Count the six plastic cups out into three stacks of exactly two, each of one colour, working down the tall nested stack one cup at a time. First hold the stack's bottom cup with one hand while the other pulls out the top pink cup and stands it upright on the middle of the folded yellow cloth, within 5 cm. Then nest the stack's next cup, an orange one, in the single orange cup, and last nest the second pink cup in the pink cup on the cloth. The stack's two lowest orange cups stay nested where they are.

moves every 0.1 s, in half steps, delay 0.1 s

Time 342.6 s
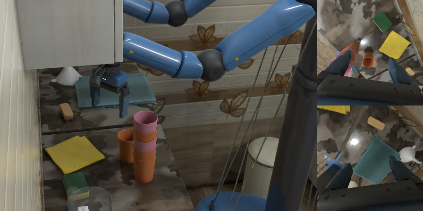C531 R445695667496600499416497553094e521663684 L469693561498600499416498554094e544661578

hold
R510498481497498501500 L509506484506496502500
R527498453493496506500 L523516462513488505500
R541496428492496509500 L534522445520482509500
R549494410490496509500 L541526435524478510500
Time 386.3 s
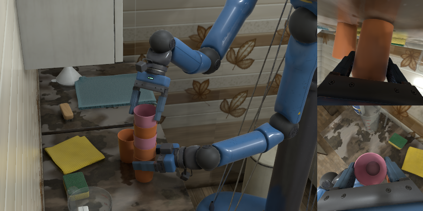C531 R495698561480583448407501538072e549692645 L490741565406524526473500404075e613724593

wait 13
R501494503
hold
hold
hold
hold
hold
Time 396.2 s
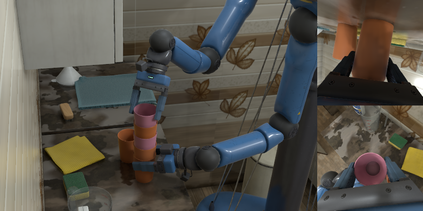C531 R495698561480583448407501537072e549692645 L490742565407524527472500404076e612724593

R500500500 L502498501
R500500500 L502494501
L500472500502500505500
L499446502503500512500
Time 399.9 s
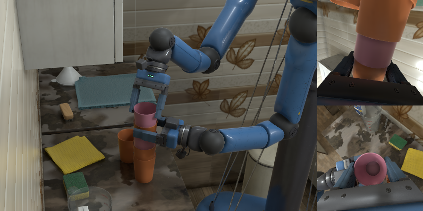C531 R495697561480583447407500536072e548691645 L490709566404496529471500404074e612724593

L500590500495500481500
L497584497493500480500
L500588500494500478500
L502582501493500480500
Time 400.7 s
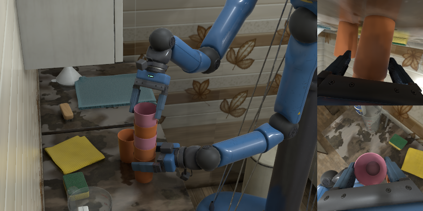C531 R495697561480583448407501536072e548691645 L491741566407524528471500404094e612724593

hold
L500498500500500500463
hold
hold
hold
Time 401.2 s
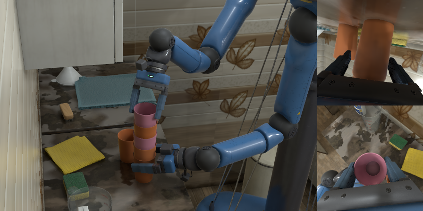C531 R495697561480583448407501536072e548691645 L490742566407524528471500404094e612724593

hold
hold
hold
hold
R500466500
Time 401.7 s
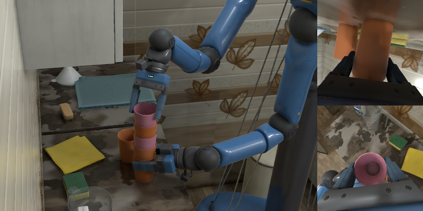C531 R495697561480583448407501536072e548691645 L490742566407524528471500404075e612724593

R500430500
R500410500
R495408502500502500500
R467426516500508500500
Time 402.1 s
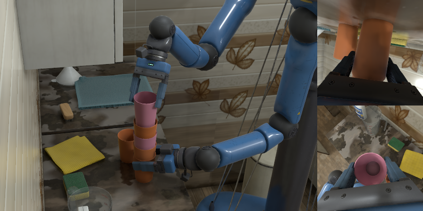C531 R495685561480583448407501536072e545685642 L490742566407524528471500404075e612724593

R435458531500512500500
R416498540500518500500
R410534542500520500500
R416558540499518502500
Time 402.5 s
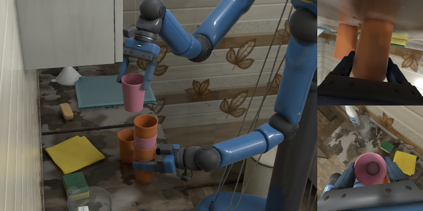C531 R483675567476583450410501544072e538678642 L491742566407524528471500404075e612724593

R424568535499516502500
R431574534500514500500
R432576532500512500500
R432578532499510502500
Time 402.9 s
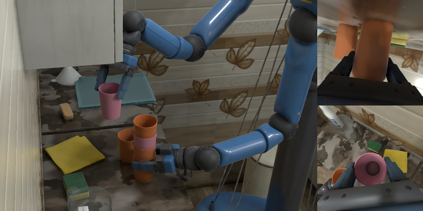C531 R465689575470583453416501555072e534681649 L490742566407524528471500404075e612724593

R434578533499510502500
R437580532500508500500
R437582532500508500500
R437580530499508502500
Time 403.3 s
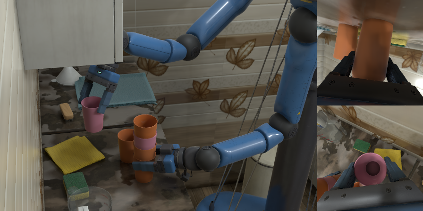C531 R450707582467583455421501561072e531683654 L490742566407524528471500404075e612724593

R440578529499508502500
R449566524
R462550518502504501500
R480524511
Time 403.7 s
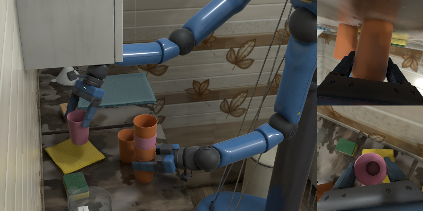C531 R437725588464583457424501565072e525679657 L490742566407524528471500404075e612724593

hold
R501498498
hold
hold
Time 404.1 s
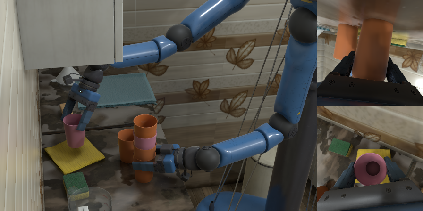C531 R434728590463583458425500566072e523676657 L490742566407524528471500404075e612724593

R501518498
R503536499
R502536501
R500526500
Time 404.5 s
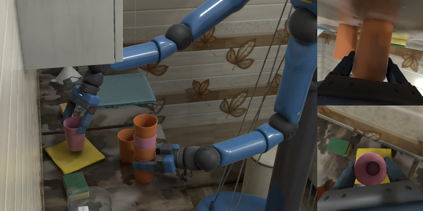C531 R434732589463583458425500566072e523675657 L490742566407524528471500404075e612724593

R500512500
hold
hold
hold
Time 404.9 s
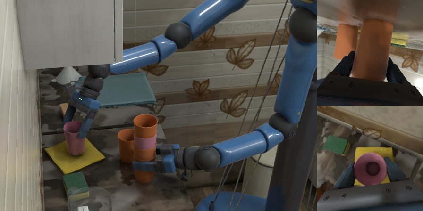C531 R434735589463583458425500566072e523673656 L490742566407524528471500404075e612724593

hold
hold
hold
R498504499
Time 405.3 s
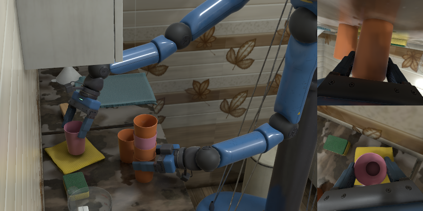C531 R434735589463583458425500566072e523674656 L490742566407524528471500404075e612724593

hold
hold
R500502500
hold
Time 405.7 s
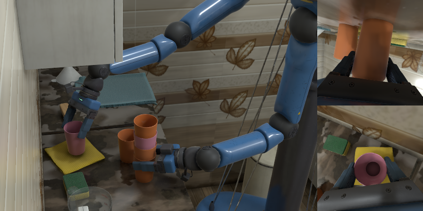C531 R434736589463583458425500566072e522673656 L491742566407524528471500404075e612724593

R500502500498500499522 L500498500500500500519
hold
L500500500
hold
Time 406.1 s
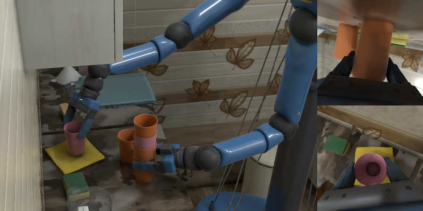C531 R434736590464583458425501566072e522673656 L491741566407524528471500404082e612724593

hold
hold
hold
hold
R500498500
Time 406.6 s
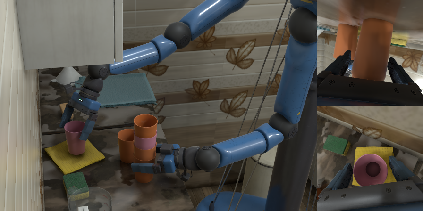C531 R434736589464583458425501566094e522673656 L490742566407524528471500404094e612724593

hold
hold
hold
R509478510 L499480502502500505500
R517458520 L499460502505500513500
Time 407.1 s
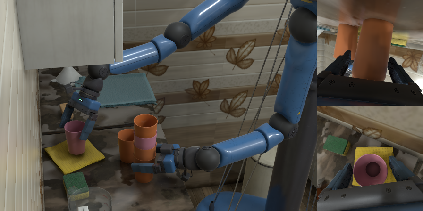C531 R434736589464583458425501566094e522673656 L490742566407524528471500404094e612724593

R527448524502498501500 L502446501506500518500
R536430517503492499500 L502432501506500522500
R550418506503488497500 L500424500506500527500
R565422484503486497500 L500430500507500525500
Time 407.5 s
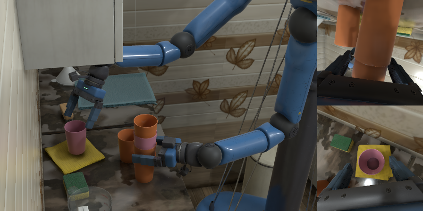C531 R440724594465583457423500564094e528685660 L490730566405511529471500404094e613724593

R577436467503486497500 L501446498507500518460
R580438460503486497500 L501474498504500510460
R583440459503486497500 L500492500501500503460
R584444460503486497500 L500498500500500500460
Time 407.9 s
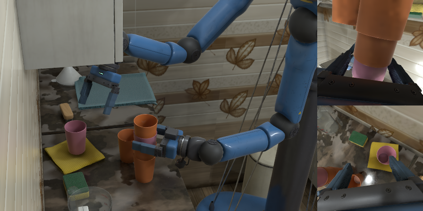C531 R455709588470585456417500556094e533689658 L490719566404497529471500404092e613724593

R587450459503486497500 L500500500500500500460
R590460456503486497500 L500500500500500500490
R594470453503486497495 L500500500500500500490
R596480454503486497500 L500500500500500500490
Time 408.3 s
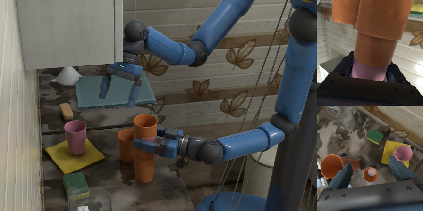C531 R474698579476586456412500547094e539689652 L490719566404497529471500404075e613724593

R590490456503486497500
R577500463503488497500
R557504474503492497500
R530504487
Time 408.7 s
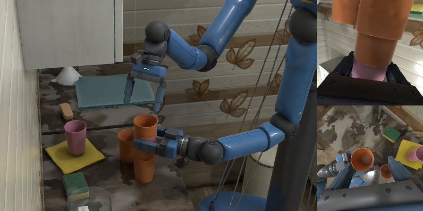C531 R494696570482588456408500538089e546690646 L490719566404497529471500404075e613724593

R508502497500498500500
hold
hold
hold
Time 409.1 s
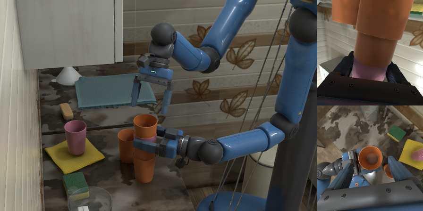C531 R498696568483588456407500536089e548691645 L490719566404497529471500404075e613724593

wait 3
R500498500
R500496500
hold
hold
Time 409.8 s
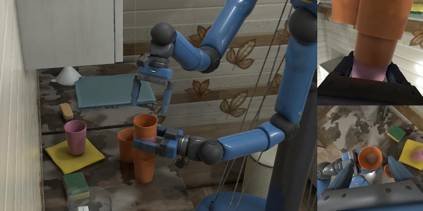C531 R498696568483588456407500536089e548691645 L490719566404497529471500404075e613724593

R495526487
R489552476
R488560471 L500500500
R489552474
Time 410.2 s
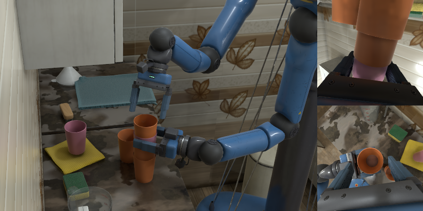C531 R496701565483588456407500536089e548691645 L490719566404497529471500404075e613724593

R495530485
hold
hold
R500498500500500500460
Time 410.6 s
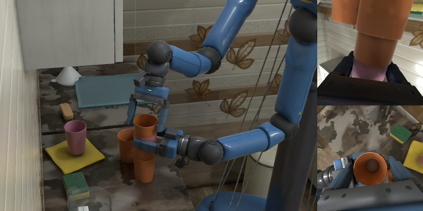C531 R495709562483588456407500536089e549692645 L490719566404497529471500404075e613724593

R500500500500500500460
R500500500500500500460
R500500500500500500460
R500498500500500500490
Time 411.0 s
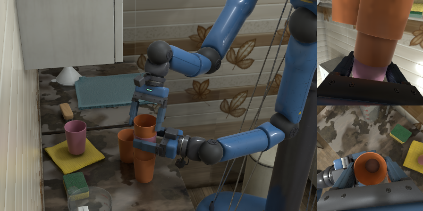C531 R495709562483588456407500536073e549692645 L490719566404497529471500404075e613724593

R500498500500500500490
R500498500500500500490
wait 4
R500494500
R500488500
R500484500
R500482500
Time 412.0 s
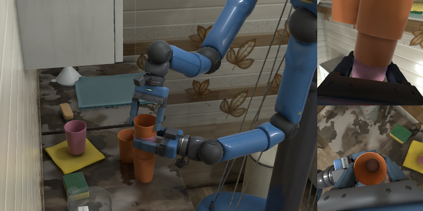C531 R495708562483588456407500536072e549691645 L490718566404497529471501404075e613724593

hold
hold
R500500500
hold
R502494501
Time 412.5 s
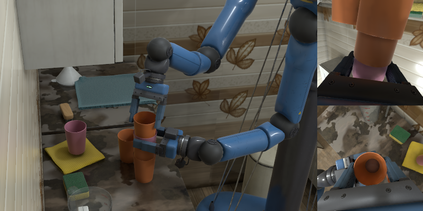C531 R495706562483588456407500536072e548690644 L490719566404497529471500404075e613724593

R502470501
R500442500
R500422500500498500500
R498416506500496500500
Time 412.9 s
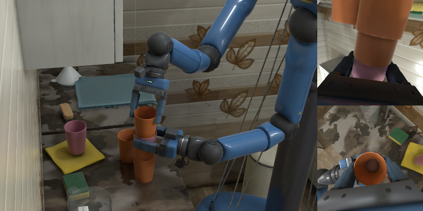C531 R495699562483588456407500536072e547688642 L490719566404497529471500404075e613724593

R485428526500488500500
R472448551500478500500
R463480567501472498500
R461512572501470498500
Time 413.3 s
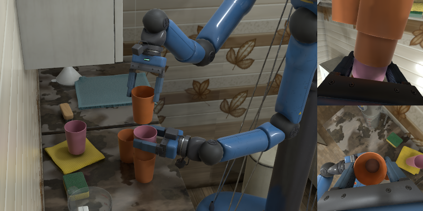C531 R492684567487588455404500527072e541682642 L490719566404496529471501404075e613724593

R466544564500472500500
R474568552500474500500
R481582540500476500500
R486586529500480500500
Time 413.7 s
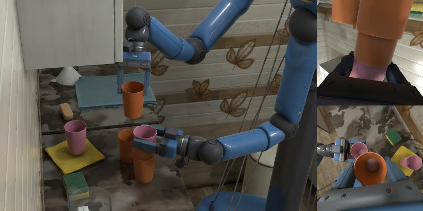C531 R485692582498588453400500505072e536686652 L490719566404497529471500404075e613724593

R489574521500486500500
R492556514500490500500
R497530507
R501510503
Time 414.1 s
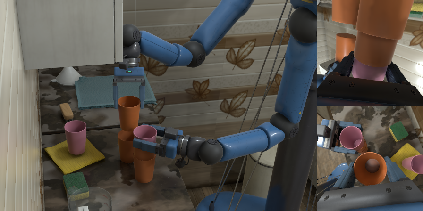C531 R482709587504588453400500493072e537692658 L490719566404497529471500404075e613724593

hold
hold
R499522497
R499548497
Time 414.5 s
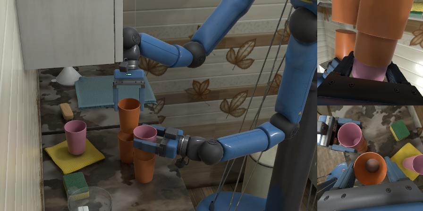C531 R482710587504588453400500493072e537693658 L490719566404497529471500404075e613724593

R500558500
R500556500
R500552500
R500544500
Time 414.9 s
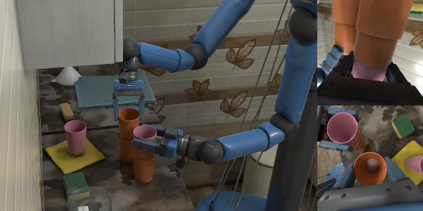C531 R482722587504588453400500493072e540696660 L490719566404497529471500404075e613724593

R500534500
R500524500
R500512500
hold
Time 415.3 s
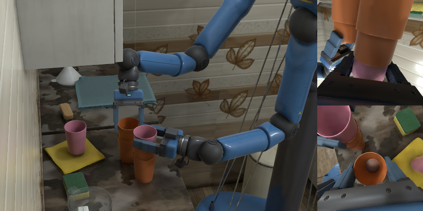C531 R482729587504588453400500493072e541698661 L490719566404497529471500404075e613724593

hold
R500506500500500500522 L500502500500500500520
hold
hold
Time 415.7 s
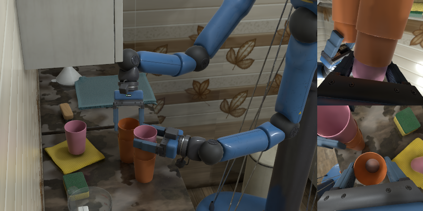C531 R482729587503588453400500493072e541698661 L491719566404496529471500404076e613724593

hold
L498498499
hold
hold
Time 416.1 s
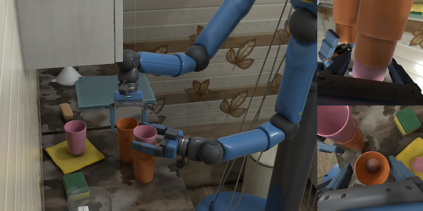C531 R482730587504588453400500493094e541698661 L490719566404497529471500404094e613724593

R502498501
hold
hold
hold
R497472516 L500522500
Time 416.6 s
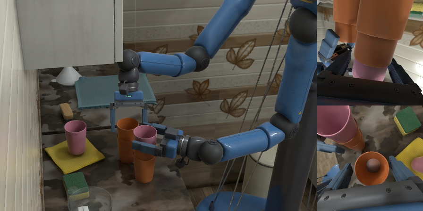C531 R482730587503588453400500493094e541698661 L490719566404497529471500404094e613724593

R498442530500502500500 L500544500
R501424522497512501500 L502550501
R510424507494524499500 L502542501500500500460
R527440472494530499500 L500526500500500500460
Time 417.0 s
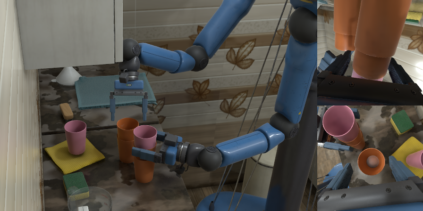C531 R482720591501588452400499497094e541699663 L490726566404496529471500404094e613724593

R543462440493532501495 L500508500500500500460
R553472422493530501500
R553476422493528501500
R545484434493526501500 L501500498500500500460
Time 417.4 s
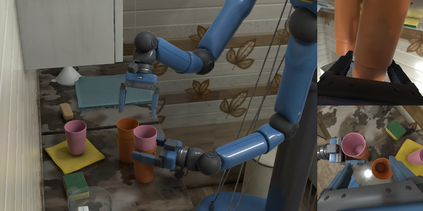C531 R490710580489585449402500520094e547700658 L490730566404496529471500404079e613724593

R535492449494522499500 L500500500500500500490
R518496473496514500500 L499500502500500500490
R506498492 L499500502500500500490
R500500500500500500500
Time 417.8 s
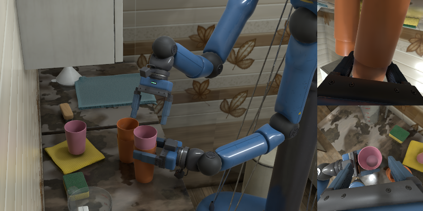C531 R498707569480583448407500536089e553700652 L490730566404496529471500404074e613724593

hold
hold
hold
hold
R495522485
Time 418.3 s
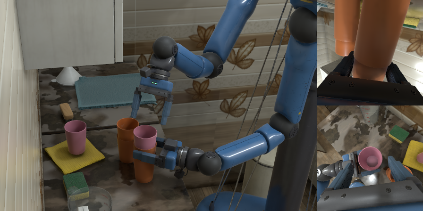C531 R498707569480583448407500536089e553700652 L490730566404496529471500404074e613724593

R488546471
R486552466
R488546471
R494526484
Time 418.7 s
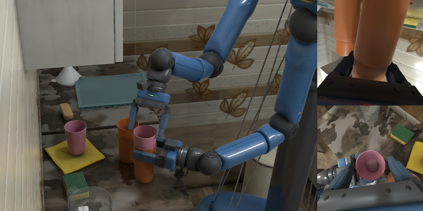C531 R495716563480583448407500536089e553699651 L490730566404496529471500404074e613724593

R498508495
hold
R500500500500500500460
R500500500500500500460
R500500500500500500460
hold
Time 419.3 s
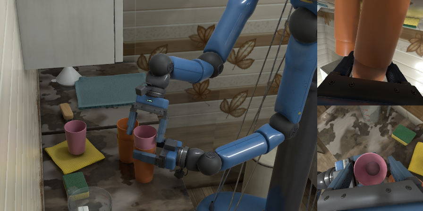C531 R495719561480583448407500536089e553699651 L490730566404496529471500404074e613724593

hold
R499498502500500500460
R500498500500500500490
R500500500500500500490
R500500500500500500490
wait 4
R500494500
R500488500
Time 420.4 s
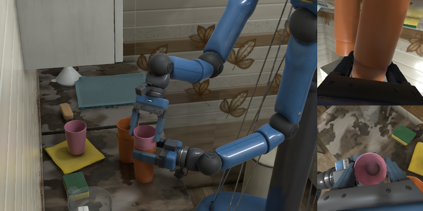C531 R495719561480583448407500536073e553699651 L490730566404496529471500404074e613724593

R500484500
R502482501
hold
hold
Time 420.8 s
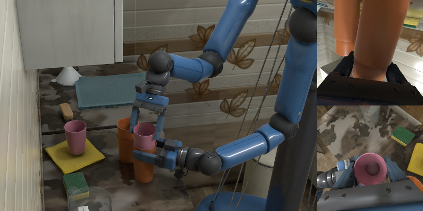C531 R495716561480583448407500536073e552698650 L490730566404496529471500404074e613724593

hold
R500466500
R499432502
R497412503500502500500
